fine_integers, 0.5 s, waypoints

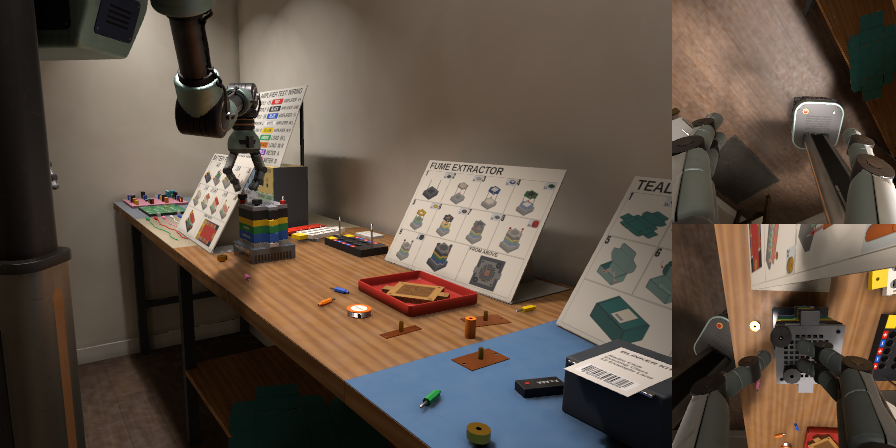R 573 -181 200, 0 0 -100, 67 -74 0, 28, tips 0 -23 145, 12 22 146, -12 22 146. L 367 309 221, 0 0 -100, 0 -100 0, 126, tips 0 75 145, 12 -74 147, -12 -74 147. Base. Camera -796 -615 350, 97 13 -18, 14 -99 0
57319,-18060,20032,29328,11239,-35,2751,0,-2287,14513,1152,2151,14642,-1151,2198,14640,36732,30911,22142,31402,-1,-36,12610,0,7515,14544,1151,-7409,14652,-1151,-7410,14652,0,0,0

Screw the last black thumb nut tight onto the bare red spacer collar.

56272,-19361,20054,18857,25119,4,2877,0,-2303,14512,1152,2172,14653,-1151,2150,14560,36724,30911,22145,31408,-1,-16,12610,0,7515,14544,1151,-7410,14652,-1152,-7410,14652,0,25,0
